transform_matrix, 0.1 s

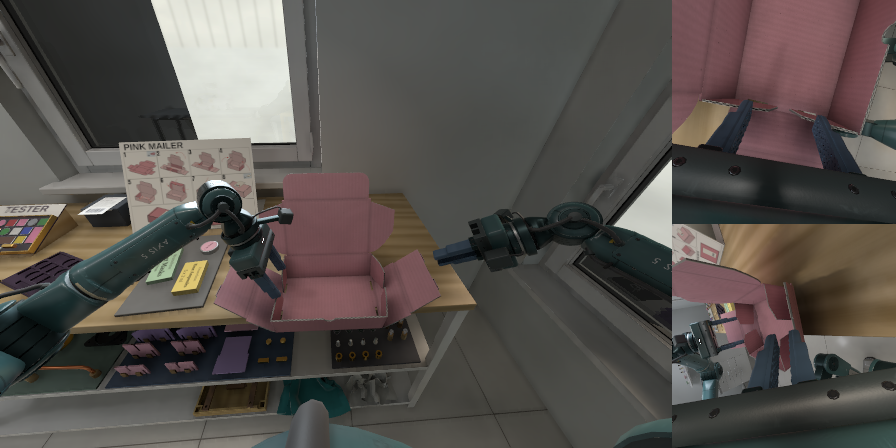R 446 -266 870, 31 75 -58, -4 -60 -80, 13. L 461 90 823, 0 -32 -95, -100 4 -1, 67. Base. Camera 115 -8 1204, 82 -7 -57, -9 -100 0
right matrix: 0.950 -0.035 0.309 0.446 -0.267 -0.604 0.751 -0.266 0.160 -0.796 -0.584 0.870; gripper: 0.013
left matrix: -0.041 -0.999 -0.002 0.461 -0.947 0.039 -0.318 0.090 0.318 -0.011 -0.948 0.823; gripper: 0.067
base: 0.000 0.000 0.000

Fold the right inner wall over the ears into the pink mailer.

right matrix: 0.946 -0.027 0.323 0.451 -0.308 -0.385 0.870 -0.295 0.101 -0.922 -0.373 0.831
left matrix: -0.034 -0.999 -0.014 0.461 -0.951 0.037 -0.308 0.091 0.308 0.003 -0.951 0.814; gripper: 0.068
